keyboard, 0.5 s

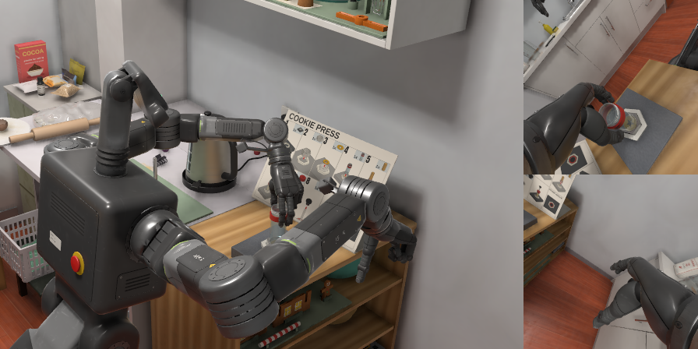R 268 784 1110, 0 100 0, 76 0 65, 96, tips 15 -12 123, 23 106 124, 6 106 125, -10 40 66, -21 39 60. L 90 970 1591, -1 100 -1, -33 1 94, 60, tips 15 -9 124, 24 -84 126, 6 -84 126, -10 -40 62, -22 -40 55. Base. Camera 1114, 2 47 88, 100 -4 0

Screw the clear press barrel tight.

L> w1 q45 x1 ring 0 0 4 little 0 0 3
